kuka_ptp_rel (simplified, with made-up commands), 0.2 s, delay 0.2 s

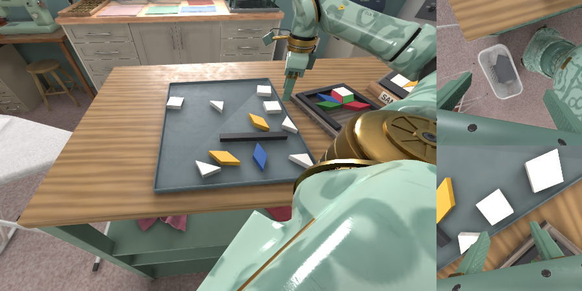R joints 102 106 -81 106 -132 126 -68, 304 -579 1003, -1 0 -100, 39 -92 0, 62. L joints 136 27 -91 107 164 -116 -135, 385 76 1161, 1 -1 -100, -97 -26 -1, 110. Torso joints 277. Base. Head -50 48. Camera 142 -61 1310, 43 -51 -74, -77 -64 0

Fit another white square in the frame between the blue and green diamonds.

R: PTP_REL {A1 -0.78, A2 -6.85, A3 0.60, A4 -1.47, A5 0.61, A6 -0.74, A7 4.36}
